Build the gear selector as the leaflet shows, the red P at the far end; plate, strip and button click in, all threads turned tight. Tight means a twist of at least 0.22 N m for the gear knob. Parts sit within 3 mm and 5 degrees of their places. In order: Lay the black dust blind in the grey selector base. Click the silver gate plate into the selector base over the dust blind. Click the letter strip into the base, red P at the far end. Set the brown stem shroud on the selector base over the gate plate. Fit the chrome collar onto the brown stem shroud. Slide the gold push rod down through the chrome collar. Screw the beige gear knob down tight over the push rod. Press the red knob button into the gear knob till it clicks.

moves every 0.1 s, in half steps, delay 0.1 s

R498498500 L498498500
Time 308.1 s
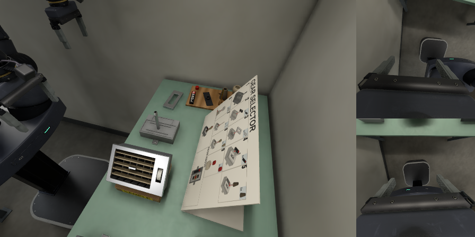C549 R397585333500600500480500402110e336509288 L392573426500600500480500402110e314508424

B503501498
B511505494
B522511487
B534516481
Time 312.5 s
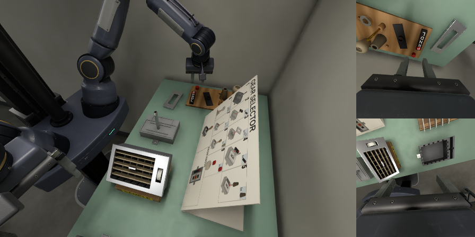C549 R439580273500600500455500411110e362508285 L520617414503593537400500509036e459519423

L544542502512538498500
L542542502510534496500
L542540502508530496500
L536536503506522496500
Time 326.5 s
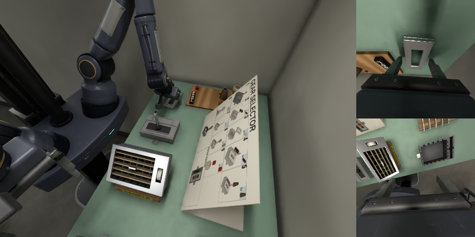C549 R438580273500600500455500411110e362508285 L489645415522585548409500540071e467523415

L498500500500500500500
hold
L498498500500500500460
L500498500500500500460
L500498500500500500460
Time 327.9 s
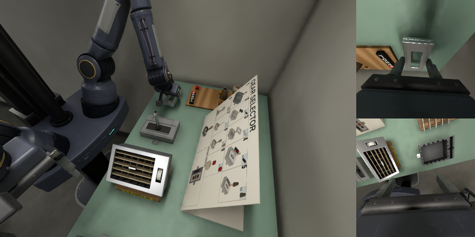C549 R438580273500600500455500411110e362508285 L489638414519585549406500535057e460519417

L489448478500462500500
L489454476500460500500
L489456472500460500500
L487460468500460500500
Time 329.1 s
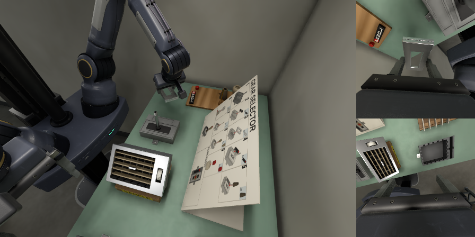C549 R438580273500600500455500411110e362508285 L483613393477585547411500455057e456515413

L486476452500460500500
L486478450500460500500
L486480448500460500500
L486484448500462500500
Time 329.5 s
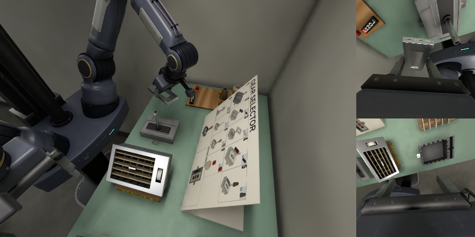C549 R438580273500600500455500411110e362508285 L480608383464585539427500432057e457516410

L486484448500462500500
L486488446500462500500
L486490446500462500500
L486496446498462500500
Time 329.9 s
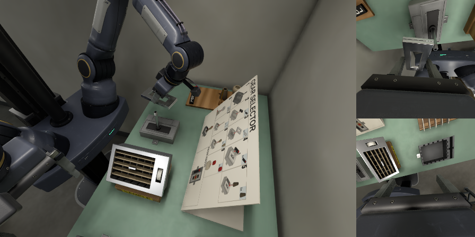C549 R438580273500600500455500411110e362508285 L478605372455585528448500415057e459516407

L488500450498468500500
L490510458500476500500
L493518468500486500500
L493516484
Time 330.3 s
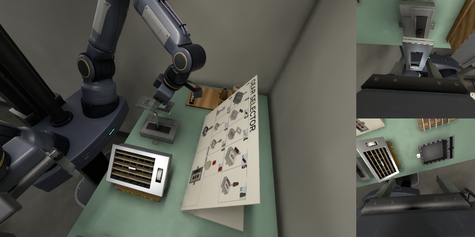C549 R438580273500600500455500411110e362508285 L475605362450585517469500405057e460517404

hold
hold
hold
L500498500
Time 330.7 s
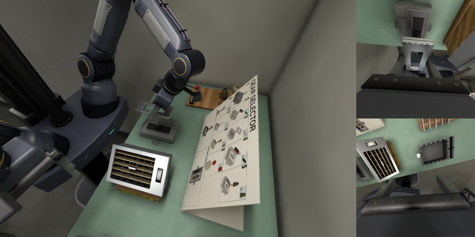C549 R438580273500600500455500411110e362508285 L475607360449585515471500404057e461518403

hold
L498502502
L500520502
L502540504500500502500
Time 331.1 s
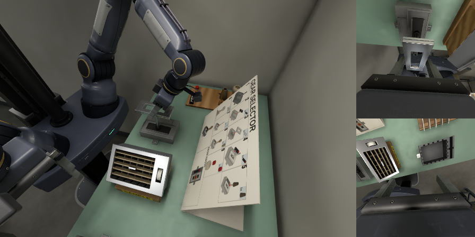C549 R438580273500600500455500411110e362508285 L475608360449585515471500404057e461518403

L502562502e536528487
L500576502
L498580500
L498572500
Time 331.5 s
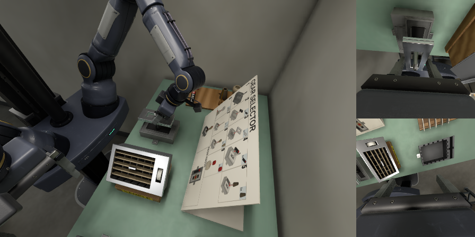C549 R438580273500600500455500411110e362508285 L475621360448584516471500404057e467523401

L498556502
L498540502
L498520502
hold
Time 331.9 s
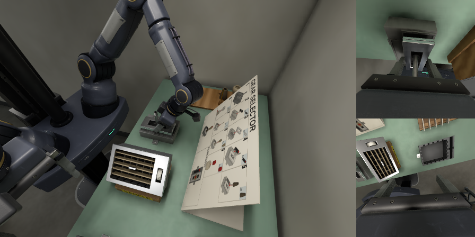C549 R438580273500600500455500411110e362508285 L475632360448584515471500404057e473528397

hold
hold
L500498500
hold
L498504500
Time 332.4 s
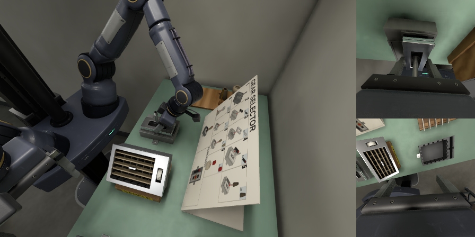C549 R438580273500600500455500411110e362508285 L476632360448584515471500404057e473528397

L498510500502500502500
L498514500
L498514500500500500500
hold
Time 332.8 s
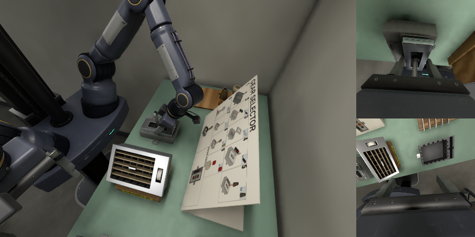C549 R438580273500600500455500411110e362508285 L475634360448584516471500404057e474529396

hold
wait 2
L498510502
L498516502
L496520502
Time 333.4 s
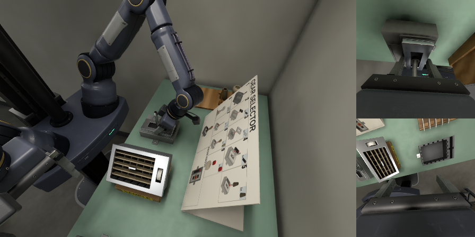C549 R438580273500600500455500411110e362508285 L475635360447583516471500404057e475530396

L494526502
hold
hold
hold
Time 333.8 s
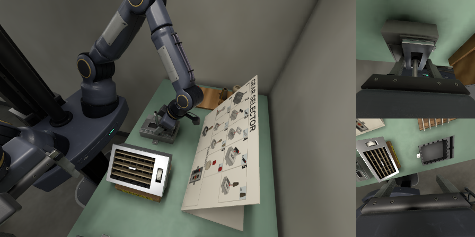C549 R438580273500600500455500411110e362508285 L475635360447583516471500404057e475530395

L496516500
L498508500
L500500500
L502494500
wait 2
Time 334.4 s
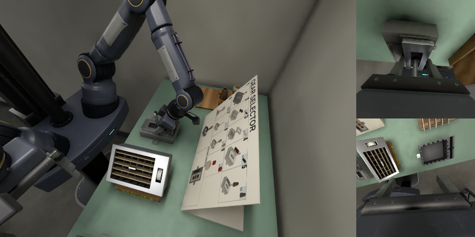C549 R438580273500600500455500411110e362509285 L475635360447583516471500404057e475530396

hold
hold
L502494498498500498511
hold
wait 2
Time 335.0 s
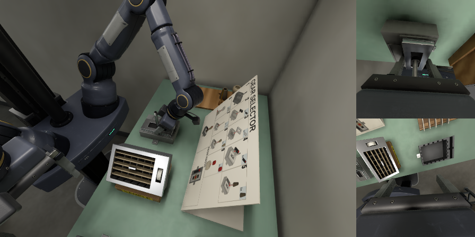C549 R438580273500600500455500411110e362508285 L475635360447583516471500404057e475530395

hold
L498500502
hold
hold
hold
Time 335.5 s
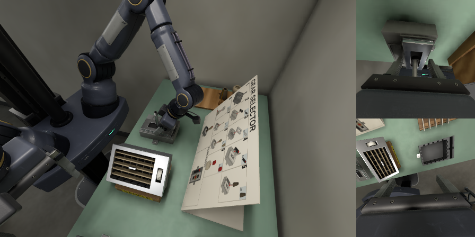C549 R438580273500600500455500411110e362508285 L476635360448584516471500404068e475529396

hold
hold
L496500500
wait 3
L508476500500500496535
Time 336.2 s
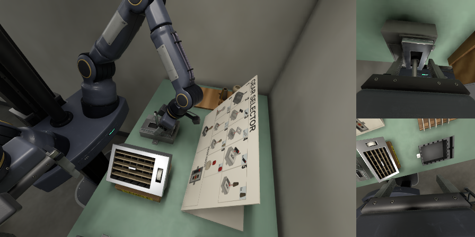C549 R438580273500600500455500411110e362508285 L475635360448584516471500404068e475529396

L518452499498500492500
L532430503495498484500
L544422512493496478500
L553432530493496474500
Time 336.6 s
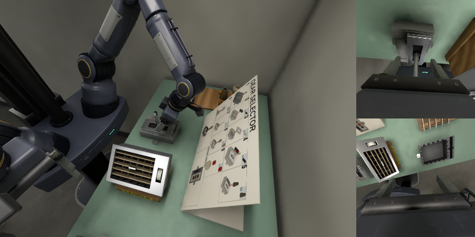C549 R438580273500600500455500411110e362508285 L480625360454588513472500404086e470525399

L558452548493496474500
L561478570493496474500
L563498584493496472500
L559512592493494470500
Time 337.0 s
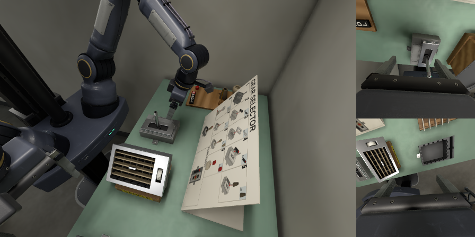C549 R438580273500600500455500411110e362508285 L492616371471595507474500403103e461518408

L558520596493494470500
L556524596493496468500
L553528594495496470500
L548530594497496478500
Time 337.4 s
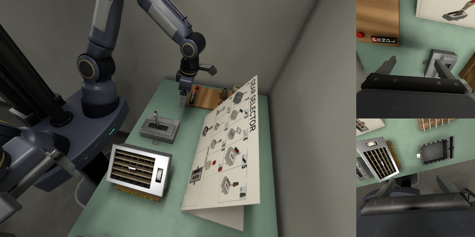C549 R438580273500600500455500411110e362508285 L504621390491600501478500403103e454515418

L544532596497498486500
L535534589
L527534575
L518532557
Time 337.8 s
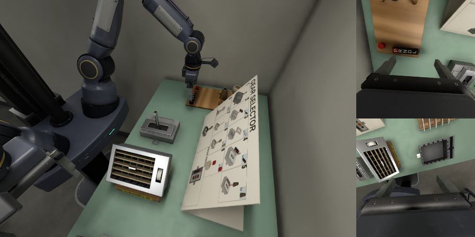C549 R438580273500600500455500411110e362508285 L513628408500600500479500402103e455517423

L507524538
L503512520
L500504506
hold
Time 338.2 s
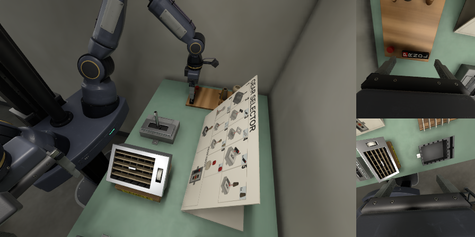C549 R438580273500600500455500411110e362508285 L515632415500600500479500402103e459520424

hold
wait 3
L496496498
hold
hold
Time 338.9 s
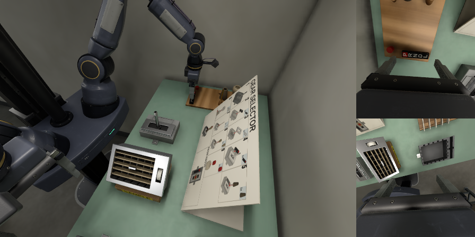C549 R438580273500600500455500411110e362508285 L515632415500600500479500402103e458520424

hold
L498518500
L498534502
L498542502
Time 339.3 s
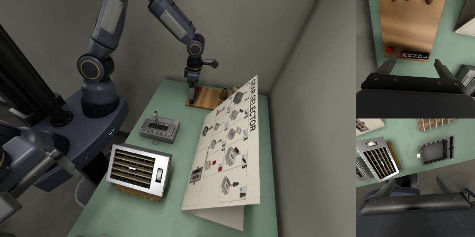C549 R438580273500600500455500411110e362508285 L515634415500600500479500402103e459520424

L498538502
L498532500
L498526500
L498514500
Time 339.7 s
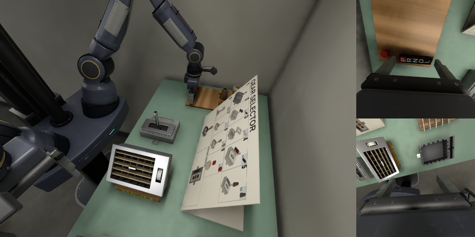C549 R438580273500600500455500411110e362508285 L515642415500600500479500402103e464523424

L498506500
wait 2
L498498500500500500460
L498498500500500500460
L498498500500500498460
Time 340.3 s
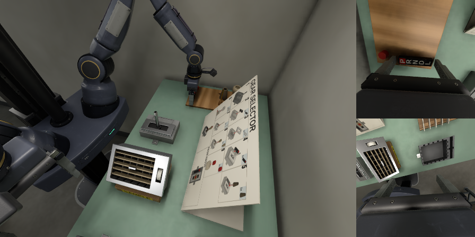C549 R438580273500600500455500411110e362508285 L515644415500600500479500402103e465525424

hold
hold
L498498500500500500460
L498498500500500500490
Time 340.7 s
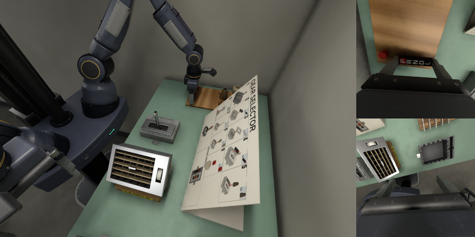C549 R438580273500600500455500411110e362508285 L515643415500600500479500402089e465524424

L498498500500500500490
L498494500500500500490
L498474498500502500500
L496450496500506500500
L488444488500520500500
L479450481500532500500
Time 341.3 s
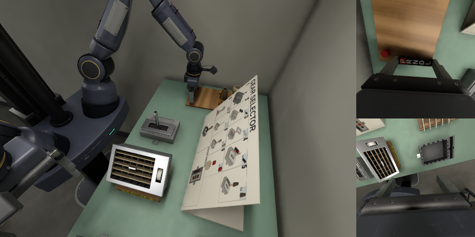C549 R438580273500600500455500411110e362508285 L515637415500600500476500403089e460521424

L473464473500538500500
L471472469500542500500
L469482465500542500500
L467486463500542500500
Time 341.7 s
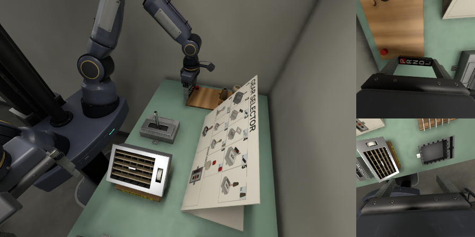C549 R438580273500600500455500411110e362508285 L510631410500600500454500411089e455518425

L465490463500540500500
L465492463500540502500
L467494463500542500500
L467496463500542500500
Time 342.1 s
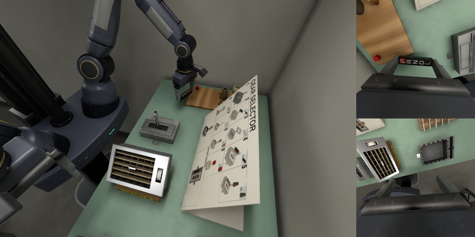C549 R438580273500600500455500411110e362508285 L504629402500600500430500429089e451515424

L465498461500542500500
L465500461500542500500
L465500463500540500500
L467500463500540500500
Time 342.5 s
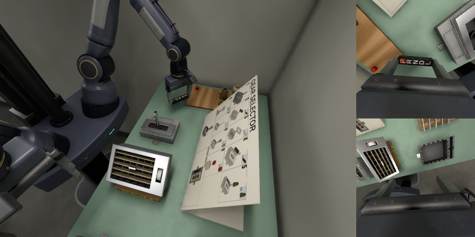C549 R438580273500600500455500411110e362508285 L497628395500600500412500453089e450514424

L467502461500540500500
L467504463500540500500
L467502463500542500500
L467502463500542500500
